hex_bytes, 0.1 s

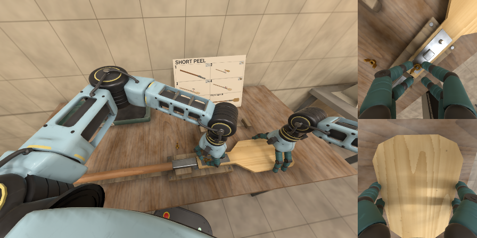R 390 497 237, 0 100 0, 14 0 -99, 112, tips 18 -74 125, 19 77 124, -19 77 123, -19 -75 124. L 111 448 195, 0 100 0, 76 0 -65, 16, tips 18 16 131, 19 -17 131, -19 -16 130, -19 16 131. Base. Head 17 49. Camera 1358, 0 75 66, 100 0 0

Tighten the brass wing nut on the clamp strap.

80080080080080080000080080080080080080080080080080080080080B7FD7FC7FF801529DBA800800800800800800800800800800800800800800800800800
